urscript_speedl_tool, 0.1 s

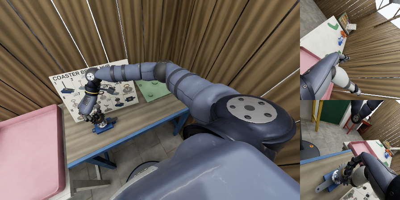R -286 534 270, -2 100 -3, -47 -4 -88, 19, tips 15 26 125, 24 60 126, 7 61 126, -10 40 66, -22 39 60. L -610 180 7, -60 -7 80, 75 -40 53, 96, tips 15 12 123, 21 -106 124, 4 -106 125, -13 -107 122, -28 -104 102. Base. Head -36 55. Camera 1519, 0 82 58, 100 0 0

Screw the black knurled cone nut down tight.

speedl(in_tool([-0.004, -0.001, 0.001, 0.00, -0.01, 0.43]), a=5) # right
rq_move(247) # right
set_thumb([0.001, 0.010, -0.007]) # right
set_index([0.000, 0.000, 0.000]) # right
set_middle([0.000, 0.000, 0.000]) # right
set_ring([0.000, 0.000, 0.000]) # right
set_little([0.000, 0.000, 0.000]) # right
speedl(in_tool([0.000, 0.000, 0.000, 0.00, 0.00, 0.00]), a=5) # left
rq_move(0) # left
set_thumb([0.000, 0.000, 0.000]) # left
set_index([0.000, 0.000, 0.000]) # left
set_middle([0.000, 0.000, 0.000]) # left
set_ring([0.000, 0.000, 0.000]) # left
set_little([0.000, 0.000, 0.000]) # left
set_base([0.000, 0.000, 0.00])
set_head([0.00, 0.00])
